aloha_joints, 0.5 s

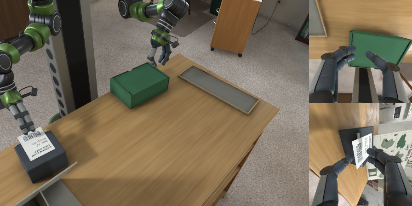R joints 55 -12 112 15 -87 -47, 411 -488 88, 86 -10 -50, 50 -6 86, 30, tips 0 -25 146, 12 23 147, -12 23 147. L joints -12 7 111 41 -104 113, 480 65 147, 4 0 -100, -5 -100 0, 24, tips 0 21 146, 12 -20 146, -12 -20 147. Torso joints 710. Base. Camera 1033 -637 746, -45 58 -68, 73 68 9
[-0.209, 0.119, 1.939, 0.708, -1.817, 1.979, 0.19, 0.000, 0.021, 0.146, 0.012, -0.020, 0.146, -0.012, -0.020, 0.147, 0.963, -0.210, 1.962, 0.259, -1.519, -0.824, 0.24, 0.000, -0.025, 0.146, 0.012, 0.023, 0.147, -0.012, 0.023, 0.147, 0.710, 0.000, 0.000, 0.000]

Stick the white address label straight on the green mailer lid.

[-0.210, 0.119, 1.939, 0.708, -1.817, 1.979, 0.19, 0.000, 0.021, 0.146, 0.012, -0.020, 0.146, -0.012, -0.020, 0.147, 0.938, -0.191, 1.944, 0.256, -1.508, -0.807, 0.24, 0.000, -0.025, 0.146, 0.012, 0.023, 0.147, -0.012, 0.023, 0.147, 0.710, 0.000, 0.000, 0.000]
